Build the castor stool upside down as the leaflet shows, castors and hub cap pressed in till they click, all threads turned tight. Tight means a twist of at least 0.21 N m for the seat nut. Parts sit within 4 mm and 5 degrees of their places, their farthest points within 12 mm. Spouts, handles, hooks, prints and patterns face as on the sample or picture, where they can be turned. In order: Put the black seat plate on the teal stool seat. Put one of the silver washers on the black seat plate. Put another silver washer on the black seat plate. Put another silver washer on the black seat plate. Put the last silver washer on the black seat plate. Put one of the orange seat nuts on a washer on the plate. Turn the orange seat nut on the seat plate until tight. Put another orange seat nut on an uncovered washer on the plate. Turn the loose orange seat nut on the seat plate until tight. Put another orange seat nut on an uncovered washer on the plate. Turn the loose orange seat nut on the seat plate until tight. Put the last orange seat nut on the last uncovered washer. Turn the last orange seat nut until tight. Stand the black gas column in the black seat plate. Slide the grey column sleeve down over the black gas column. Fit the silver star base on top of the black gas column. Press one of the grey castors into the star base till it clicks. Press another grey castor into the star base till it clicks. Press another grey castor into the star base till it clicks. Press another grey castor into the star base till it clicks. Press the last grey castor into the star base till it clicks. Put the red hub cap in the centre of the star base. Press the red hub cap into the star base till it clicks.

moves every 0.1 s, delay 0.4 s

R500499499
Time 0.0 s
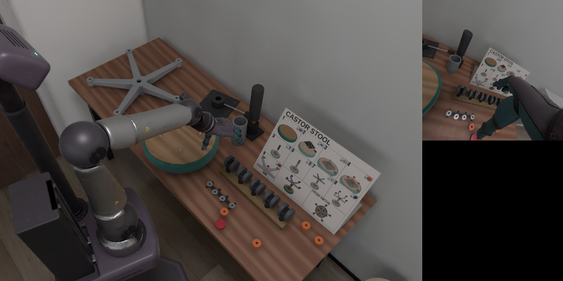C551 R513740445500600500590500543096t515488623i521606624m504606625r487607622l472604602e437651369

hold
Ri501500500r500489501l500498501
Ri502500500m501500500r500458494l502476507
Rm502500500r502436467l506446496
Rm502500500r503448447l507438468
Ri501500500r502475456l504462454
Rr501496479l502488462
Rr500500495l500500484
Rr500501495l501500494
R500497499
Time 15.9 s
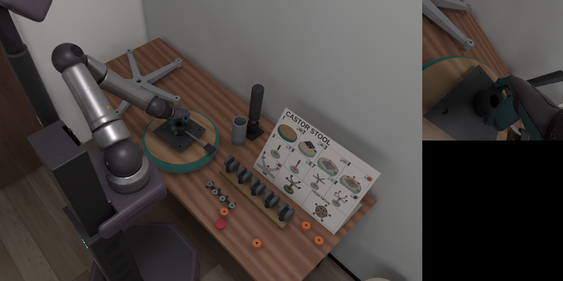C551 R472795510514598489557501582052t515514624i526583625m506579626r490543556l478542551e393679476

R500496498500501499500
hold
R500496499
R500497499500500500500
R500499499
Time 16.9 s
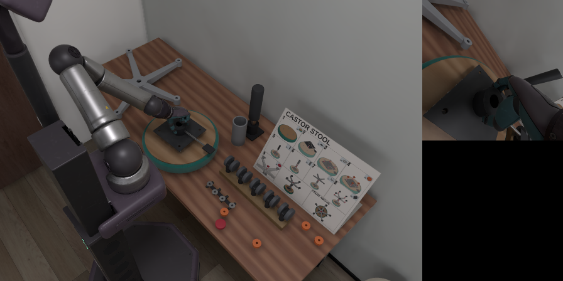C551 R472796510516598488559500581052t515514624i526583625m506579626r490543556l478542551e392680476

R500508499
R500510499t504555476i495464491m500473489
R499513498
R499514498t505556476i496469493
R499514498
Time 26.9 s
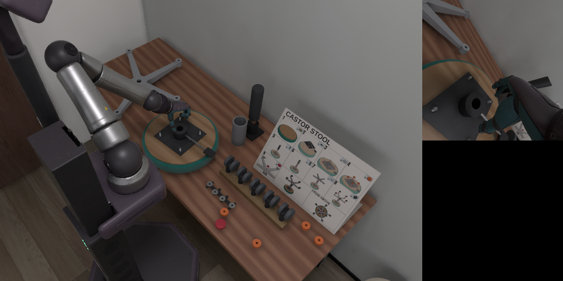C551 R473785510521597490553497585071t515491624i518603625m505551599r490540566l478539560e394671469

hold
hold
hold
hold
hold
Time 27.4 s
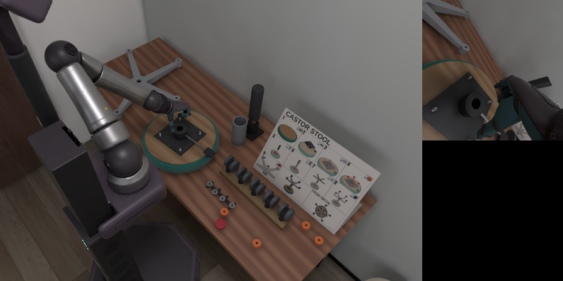C551 R473785510521597490553497585071t515488623i515603625m506544575r490540566l478539560e393671469

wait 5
R503501493t501515502i500489501
R507503486500498500500t501517499i500488501
R514507474500496500500t500516497i500488499e494521515
R519510465500492501500t500511491i500490490e499529524
R525513455501483503500t500512484i500488483e524531540
R529515450501473504500t501511486i501489484e555535554
R530514449502463506500t501511491i502490491e585540562
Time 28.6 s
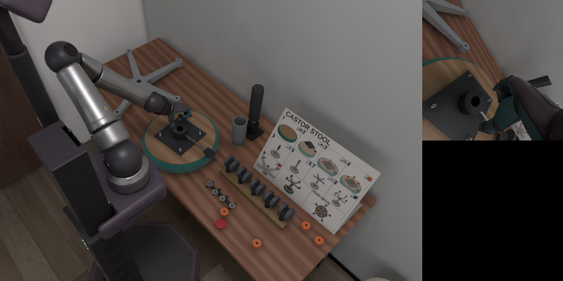C551 R476787505521597490551498586046t515505622i515590625m506544574r490540566l478539560e393674471

R527513452501457507500t501510497i502490498e603545556
R523513455501454509500t500507498i501493498m500500499r500500499l500500499e611547543
R521512458500453509500t500500499i500497500m500499500r500501500l501500500e606547527
R522513459498452509500t500499500i500499500r500501500e596543513
R523514458497452509500t500499501m500500501r500500501e589530500
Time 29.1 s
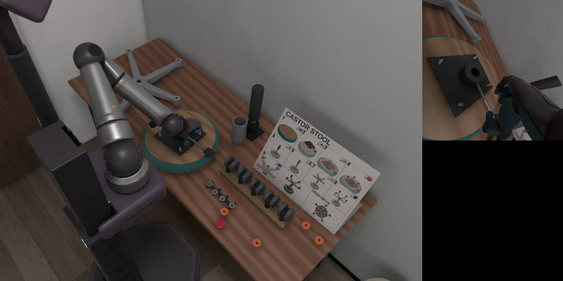C551 R488793486517599499507499600020t517522607i517571608m506544574r490540566l478539560e415690493

R525520455496454508500t500502500i500499500e585520489
R527525452496457507500t501512496i502488495m500500498r500500498l500501498e578516483
R525531455497466505500t501502500i500499500m501500500r500500499l500501500e566516481
R522535462497477503500t500499501e550523484
R514535474498487501500m500500501r500500501l500500501
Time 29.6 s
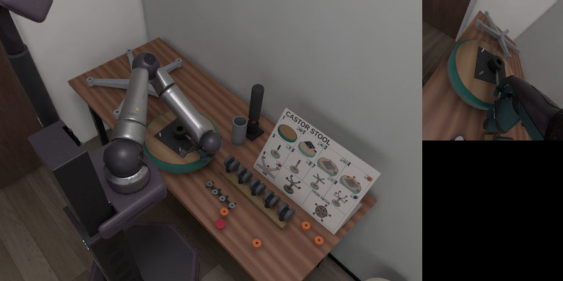C551 R496799471505600503447500585018t517523606i517569608m506544574r490540566l479539560e455706499

R508532485
R503525493i500501500
R501519497
R500512499500500500500
hold
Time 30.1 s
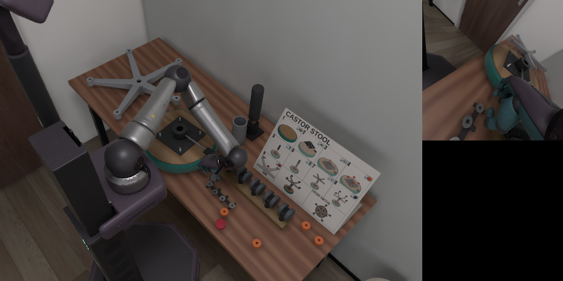C551 R505814456500600500422500562016t517525607i517568608m506543574r490540566l479539560e476715493

hold
hold
hold
hold
R500506500
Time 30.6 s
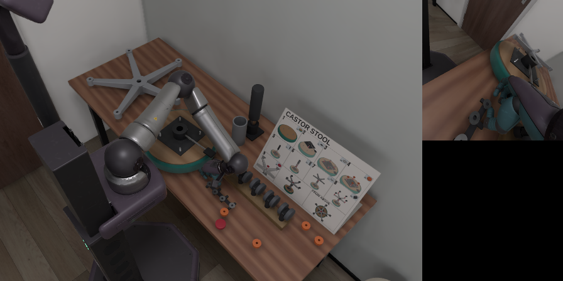C551 R505819456500600500421500562016t517525607i517568607m506543574r490540566l479539560e478718493

R500512500
R499516500
R499515500
R499510500
R500505500
hold
R500500499
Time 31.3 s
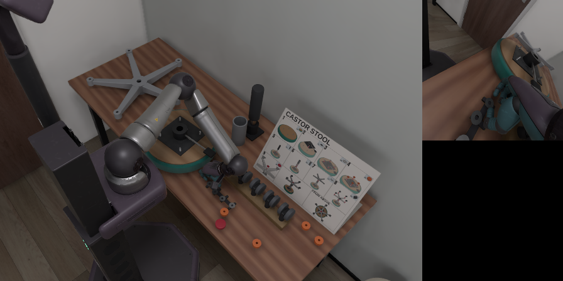C551 R505824456500600500421500562016t517525607i517568607m506543574r490540566l479539560e479721492

hold
hold
Rt500505500i500495500
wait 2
Rt501502500i501495500
Rt501502500i501495500
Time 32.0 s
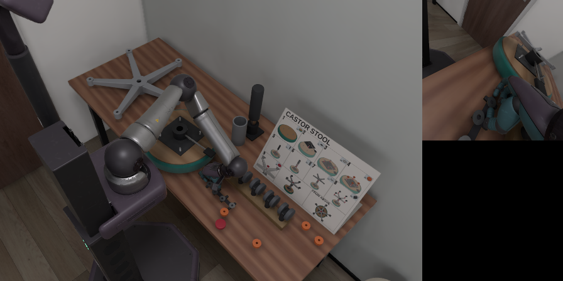C551 R505825456500600500421500562013t517527607i517566608m506543574r490540566l479539560e479722492

Rt500498499i500499499
Rt500501498i500498498m500500498r500500498l500500498
Ri500499498m500500497r500500497
R500497499t500503499i500497499m500500497l501500497
R500492499m500500497r500500497
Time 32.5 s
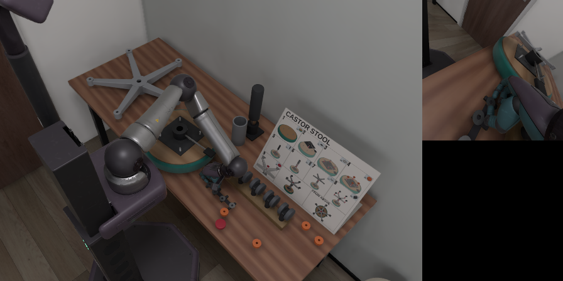C551 R505824456500600500421500562009t518529607i518562608m506543574r490540566l479539560e479722492

R500487499m500500497r500500497l501500498
R500484499m500500497l500500498e496491502
R500486499r500501498e497494501
Rm500501498l500501498e496498502
Rr500501498
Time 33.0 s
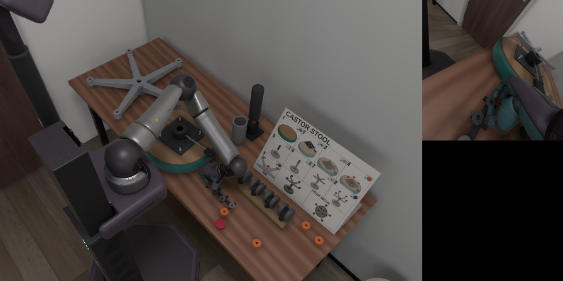C551 R505822456500600500421500562009t518530606i518563608m506543569r490540562l479539556e479720492

Ri501495498
Rm500500499
hold
Rm500500499r500501499l500500499
hold
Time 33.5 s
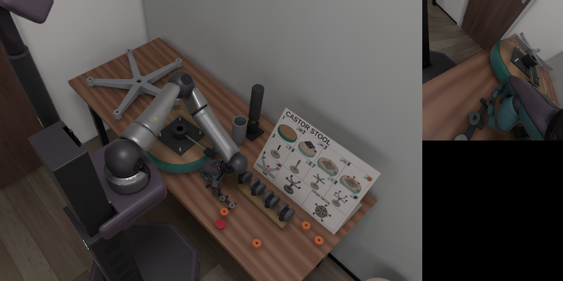C551 R505819456500600500421500562009t518530607i518563608m506544567r490541559l479541554e478719493

R499500500m500500499
hold
Rt500502498l500501500
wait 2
R500492500t499505498i501492497
R500483501t500509496i502489495
R498470505t500510495i502488494m500501499r499501499l500500499
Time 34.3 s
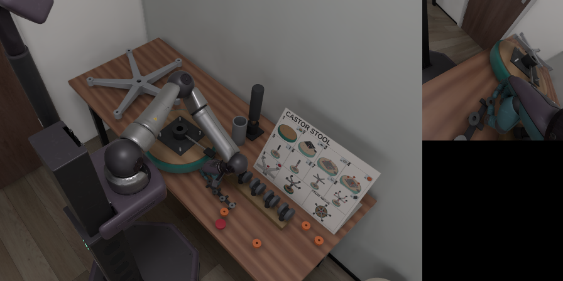C551 R505819456500600500421500562009t518530607i518563608m506544565r490542558l478541553e477719493

R494460512t501511495i503487494m500501498r499501498
R488452525500499500500
R483449538e454458510
R478453550500498500500e443460510
R475459557500497500500e440464507
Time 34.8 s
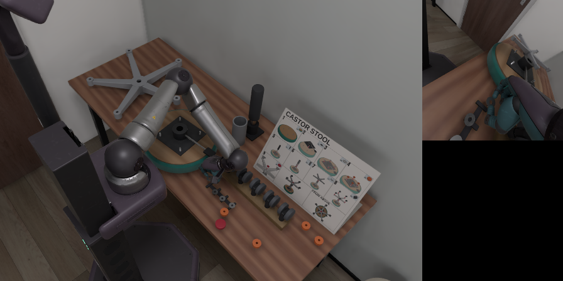C551 R504811458500600500421500562009t518530607i518563608m506545564r490543557l478541552e474712494

R473466563501496500500e441469503
R472471565501495500500e444473499
R471476567501495501500e449478497
R470479568500495501500e453484496
R470483570500495500500e459488495
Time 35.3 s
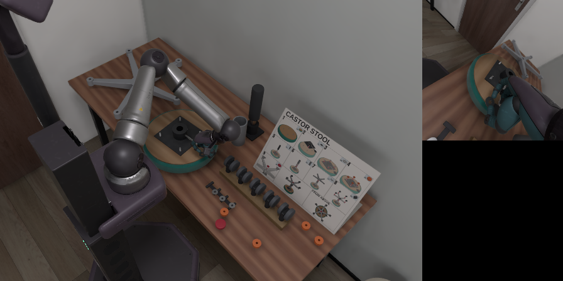C551 R494790482500600500419500559009t518529607i520562609m506545563r490543556l478541552e451696497

R470488570501495500500e465495497
R470496570501496500500e472502499
R470505568e478509502
R474520559e485517505
R479531547501499500500e492524508
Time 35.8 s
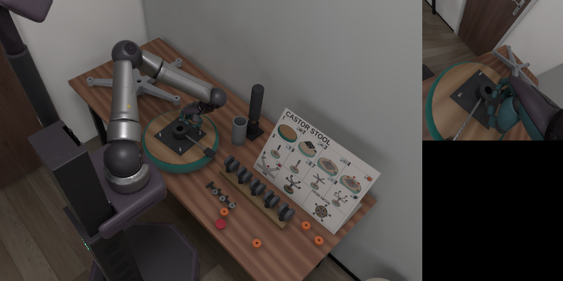C551 R482783509500600499415500553009t518529608i520562609m506545563r490543556l478541552e431689495

R487538530
R493537516
R498530505
R500522500
R500512499
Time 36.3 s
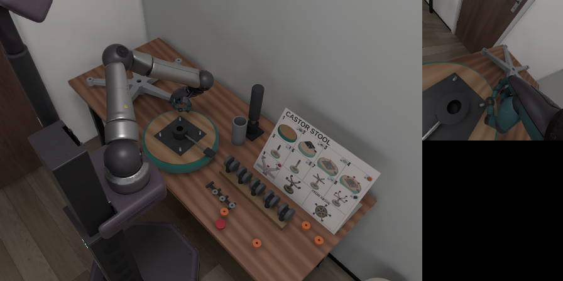C551 R471792533500600499413500550009t518529608i520562609m506545563r490543556l478541552e425696497

Rt502512494i500488493l501500499
hold
hold
hold
hold
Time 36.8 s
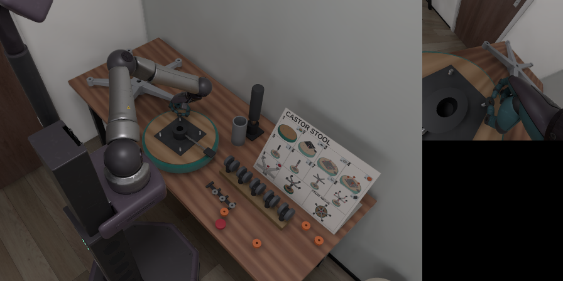C551 R470801535500600500414500550009t518529608i518562608m506545563r490543556l478541551e427702499

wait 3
R500504499
R500509499
R500512499
R500511499
R500509499
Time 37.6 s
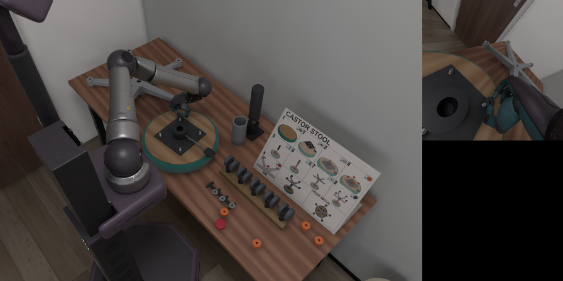C551 R470801535500600500414500550009t519529608i518562608m506545563r490543556l478541551e427702499

R500507499
hold
hold
hold
Rt499512494
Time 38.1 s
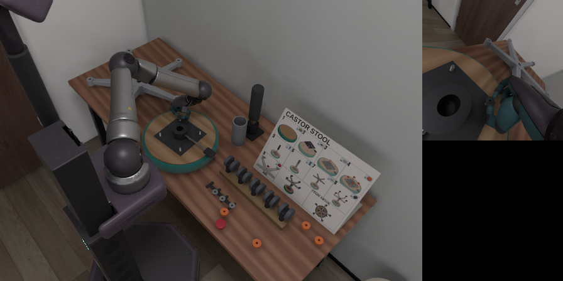C551 R470806535500600500414500550009t519529608i518562608m506545563r490543556l478541551e428705500

hold
hold
R500502499
R500505499
R500507499
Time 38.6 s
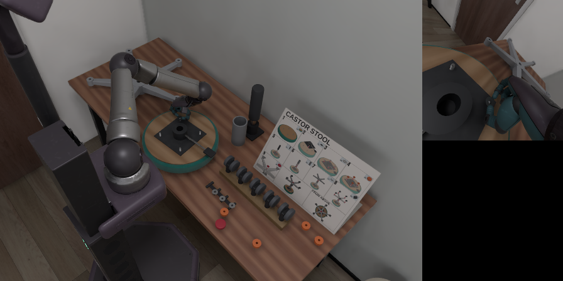C551 R470807535500600500414500550009t518529608i518562608m506545563r490543556l478541551e428705500

R500507499
hold
hold
hold
hold
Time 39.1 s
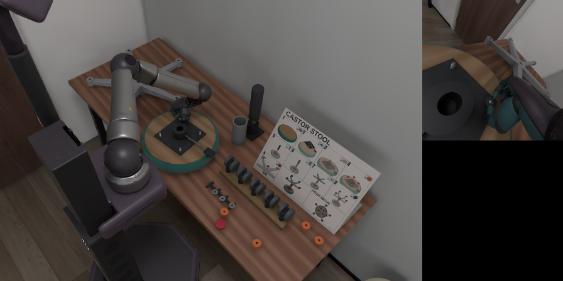C551 R470809535500600500414500550009t518529608i518562608m506545563r490543556l478541551e429706500

Rt500506497i501494497
Rt501500500i500499500
Rt500498500i500502500
Rt499495500i499504500
Rt499494500i499507500m500499503r500499502l500499501
Rt499497499m500499506r500500504l500498505
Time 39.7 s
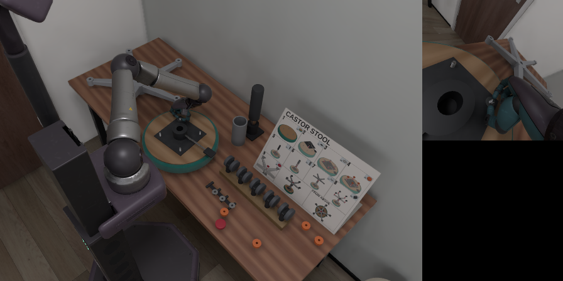C551 R470809535500600500414500550009t518529608i518562608m506545563r490543556l478541551e429707501

Rt500500499i500503499m500498507r500499505
Rm500499507r500499503
Rm500500505r501497504l501500502
Rl501500502
Rm500500502r500499503
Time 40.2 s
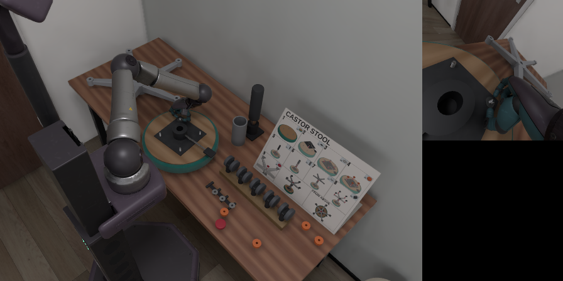C551 R470809535500600500414500550017t517524607i517569608m506544568r490542560l478539555e429707501

Rm500500501r500500502l500500502
Rl500500502
Rr500500502
R500498499
R500492499
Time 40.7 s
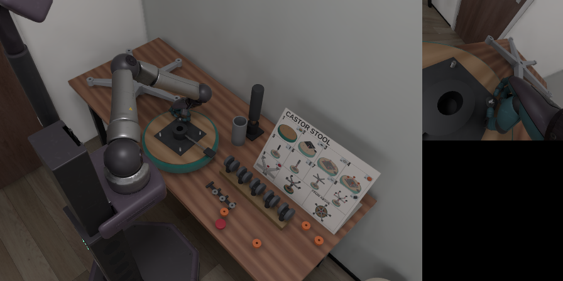C551 R470809535500600500414500550016t518525607i517569607m506543574r490540565l478539558e429707501

R501484498500501500500
R506479494500506500500e496488497
R513477489500514500500
R527480479500524500500
R540483471500533500500
R551487462500543500500e518484496
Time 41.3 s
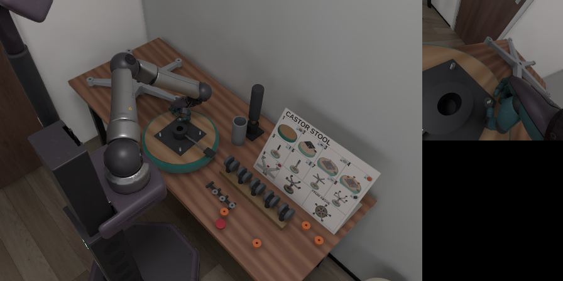C551 R471805534500600500415500552016t518525607i517569607m506543574r490540566l478539559e428704500

R557490458500550500500e520486496
R560492452500556500500e519486496
R558493449500560499500e514488496
R552493443500564499500e508487495
R545493439500566499500e499487495
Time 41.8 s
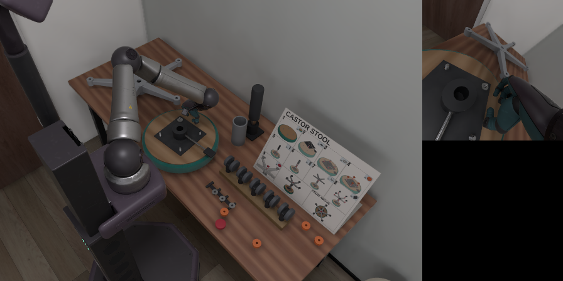C551 R488799523500600500451500587016t518525607i517569607m506543574r490540566l478539559e433697498

R534494434500567499500e492486494
R524494431500567500500e486484493
R512494427500567500500e480482492
R504494425499567500500e479480490
R496497423499566499500
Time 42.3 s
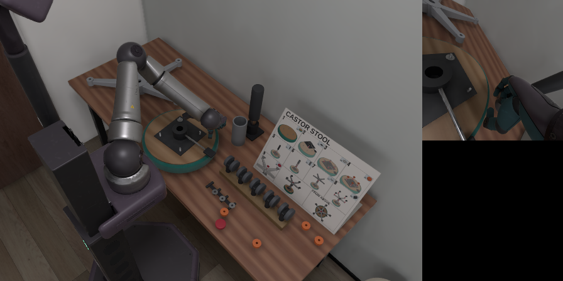C551 R510796499500600500541500591016t518525607i517569607m506543574r490540566l478539559e437691496

R491502423499564499500
R488514426499560500500
R488526432499556500500
R490538447499550500500
R493546462499543500500
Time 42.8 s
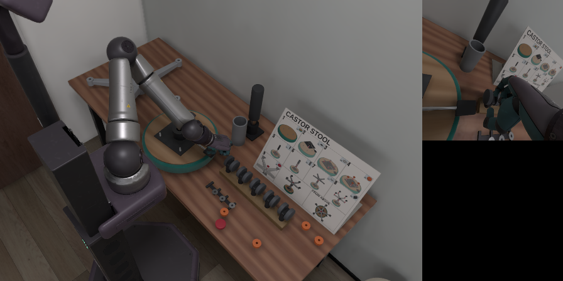C551 R512795465500600501600500507016t518525607i517569607m506543574r490540566l478539559e431683492

R496545479499533501500
R497539489499523501500
R499529496499513501500
R499521498
R500513499
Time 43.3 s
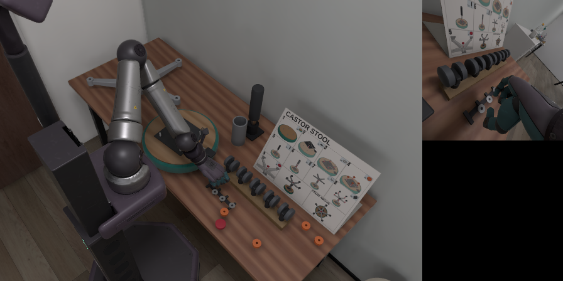C551 R510811446500600500583500444016t518525607i517569607m506543574r490540566l478539559e442691496

R500506499
hold
hold
hold
hold
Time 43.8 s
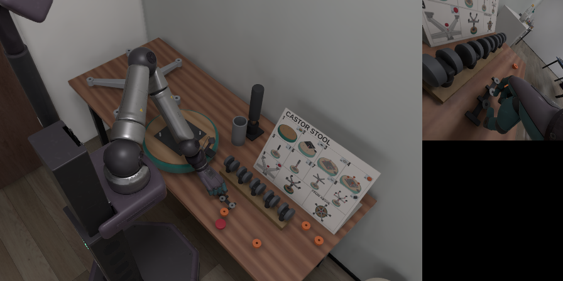C551 R509819446500600499579500438016t518525607i517569607m506543574r490540566l478539559e446699499

hold
R500500500
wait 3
R500506499501500499500
R500512499
R500516499
R500515499
R499511499
hold
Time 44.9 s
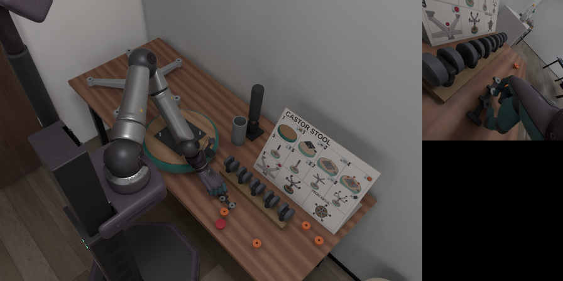C551 R510820446500600500579500438016t518525607i517569607m506543574r490540566l478539559e445701499

R500501499
hold
hold
hold
Rt500505500i500495500
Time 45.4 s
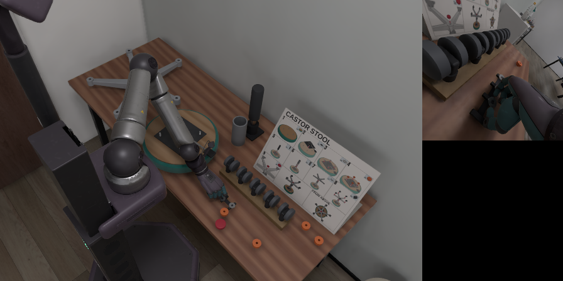C551 R509825446500600500579500438016t518525607i517569607m506543574r490540566l478539559e445706501

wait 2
Rt500502500i501495500
Rt499497500i500499500
Rt500500499i501497499m500500499r500501499
Rt500502498i500498498m500500497r500500497l501500497
R500495499t501504498i501496498m500500497
R500490499m500500497r500500497
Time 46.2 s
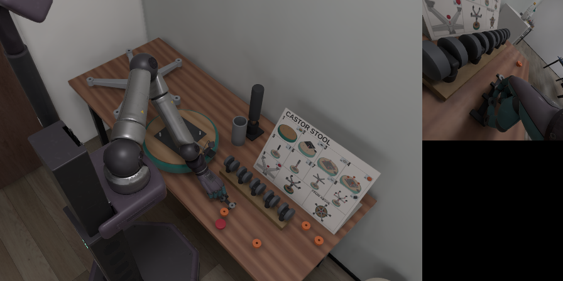C551 R509825446500600500579500438010t518529607i518564608m506543574r490540566l478539559e446706501

R500485499t500503499m500500497r500500497l500500498
R500485499i500495498m500500497r500500497l500500498
R499489499m500500497r500500497l500500498
R499494499
Rt499503498m500500497r500501498l500501498
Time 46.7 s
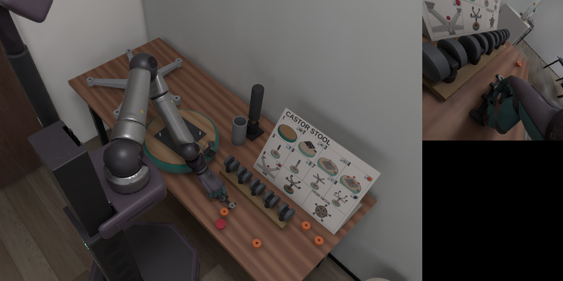C551 R510822446500600500579500438010t518529606i518564608m506543570r490540562l479539556e445703500

hold
hold
R500492500t499505497i501492497m500501499r499501499l500501500
R498484502t499509496i502489495l500501499
R492474508t499510495i502488494m500501499r500501499
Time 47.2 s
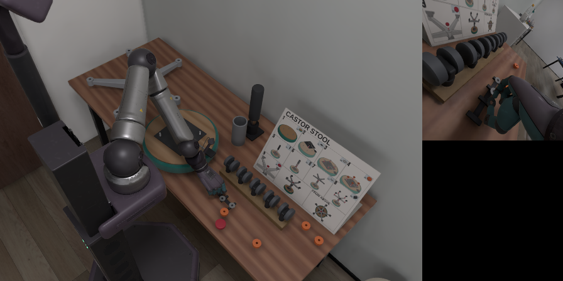C551 R509819446500600500579500438009t518529607i518563608m506544566r491540559l479540553e445700499

R484467516t499511495i502488494m500501499r500501498
R473462528t500511495e461448477
R464461537500501500500m500500499r500501499l500500499e452445470
R458462544500502500500m500500499r500501499e449448464
R455465547500503500500
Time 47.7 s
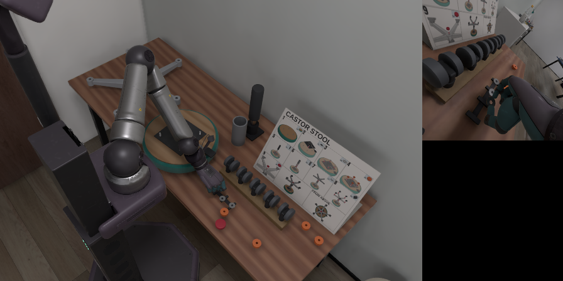C551 R508813448500600500579500438009t517529607i518563608m506545564r490542558l478541552e441691496

R453469550500503501500
R451471551500503501500
R450474552500504501500
R450476552500504500500
R450479553500504500500e480489480
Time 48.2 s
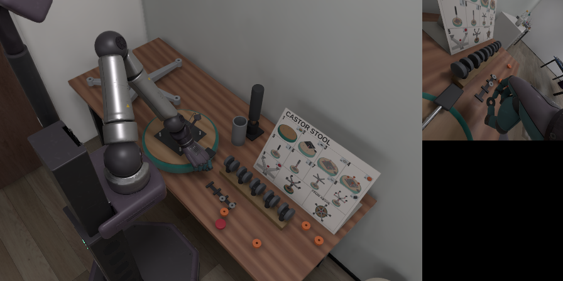C551 R492797465501600500577499436010t517529607i518563608m506545563r490543556l478541551e420670481

R449482553500503501500
R449490553500503501500
R450499552
R456514546
R465526536
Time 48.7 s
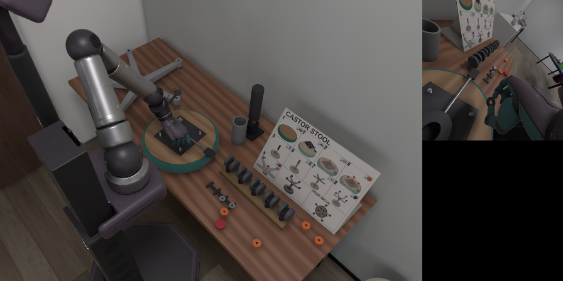C551 R470787487501600500574499432010t517529607i518563608m506545563r490543556l478541551e409663470

R478533523
R488534512
R496528504
R499521500
R500512499
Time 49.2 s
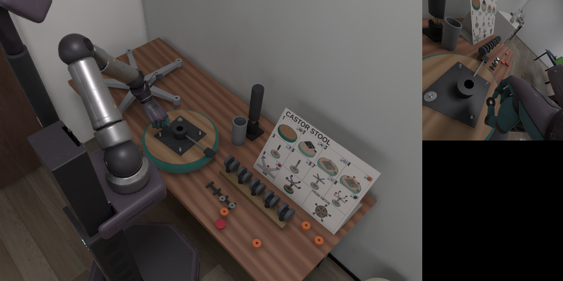C551 R450792508501600499572499431009t517529607i518563608m506545563r490543556l478541551e402672476

hold
hold
hold
R500505499
R500510499
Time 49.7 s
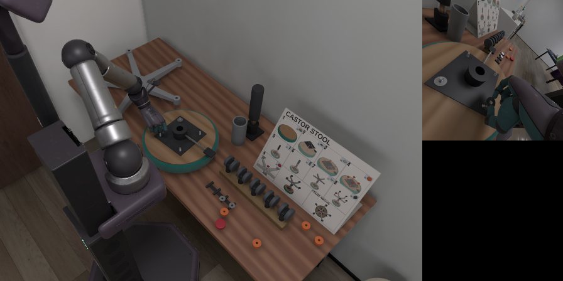C551 R449801509500600500572500431010t517529607i518563608m506545563r490543556l478541551e401678480

R500512499
R500511499
R500509499501501500500
R500507499
R500504499
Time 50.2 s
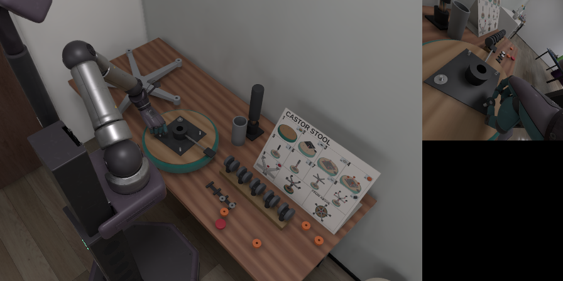C551 R449804509500600500572500431010t517529607i518563608m506545563r490543556l478541551e401680481

hold
hold
hold
R500502499
R500505499
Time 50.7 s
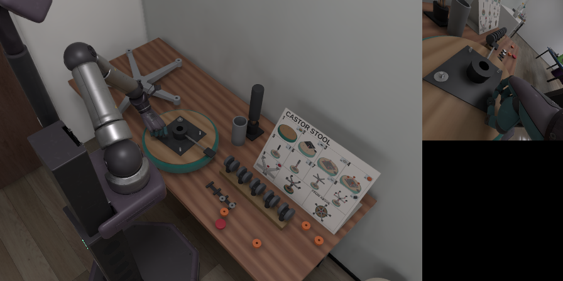C551 R448807509500600500571500430010t517529607i518563608m506545563r490543556l478541551e401683483

R500507499
R500507499
R500505499
hold
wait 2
Rt500509496i502491496
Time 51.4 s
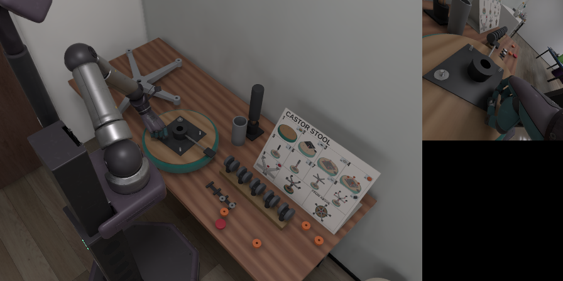C551 R448809509500600500571500430010t517529607i518563608m506545563r490543556l478541551e400685484

Rt500503499i501497499
Rt500499500i500501500
Rt500496500i499503500
Rt500494501i499506500
Rt500496500m500499503r500499502l500499501
Rt500499499m500500506r500499504l500499503
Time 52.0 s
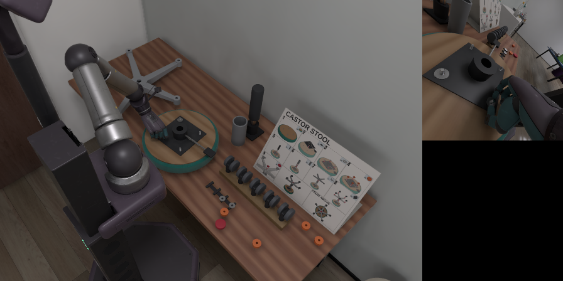C551 R448810509500600500571500430010t517529607i518563608m506545563r490543556l478541551e400685484

Rm500500506r500497505l501497504
Rm500500506r500499506l501499505
Rm500499505
Rm500499504r500500504l501500503
Rm500499503l500500502
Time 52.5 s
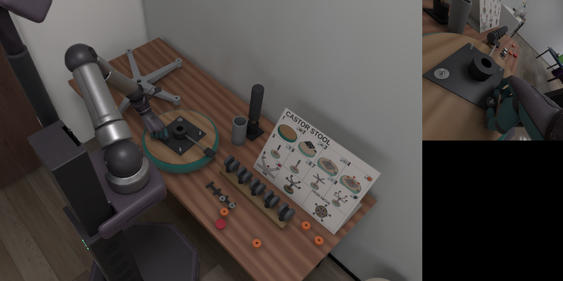C551 R448810509500600500571500430017t517525607i517568608m506545568r490541559l478540554e400685484

Rr500500502l500500502
Rm500500501
hold
R500495499
R500488499
